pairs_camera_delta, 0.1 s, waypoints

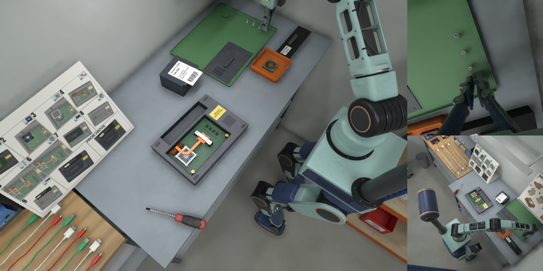R 286 -503 1201, 0 45 89, 66 -67 33, 7. Base. Camera 884, 0 -45 -89

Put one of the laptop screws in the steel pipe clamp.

position x=+0 y=-2 z=-4 rotation rx=+0.0 ry=-0.1 rz=-0.1 grip=-7 | base forward=+0 left=+0 turn_left=+0.0
